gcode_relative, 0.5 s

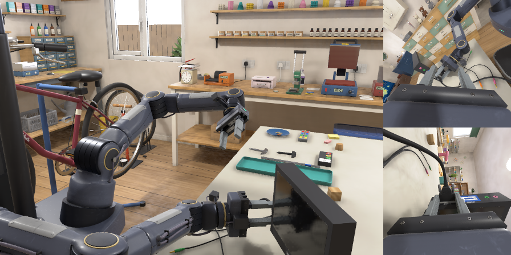R 595 283 892, 84 55 -1, 1 1 100, 39. L 425 397 1035, 27 -89 -36, -72 6 -69, 56. Camera 750 -471 1358, -45 84 -29, 88 47 0

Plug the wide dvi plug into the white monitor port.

T1 G91 G1 X2.6 Y-3.0 Z0.0 A0.0 B0.0 C-0.1 S61.8
T2 G91 G1 X2.0 Y-2.3 Z0.0 A0.0 B0.0 C-0.1 S55.8
